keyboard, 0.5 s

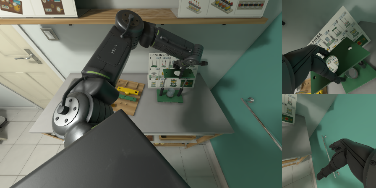R 499 254 66, 0 100 0, 74 0 67, 81, tips 13 -10 103, 18 89 104, 3 90 105, -11 90 102, -24 88 86. L 243 400 486, -2 100 -1, -4 -1 -100, 76, tips 12 6 105, 19 -83 106, 5 -82 105, -8 -36 47, -18 -35 42. Base. Head 48 52. Camera 660, 0 79 61, 100 0 0

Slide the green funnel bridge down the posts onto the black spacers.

L> f12 x15 thumb 0 1 0
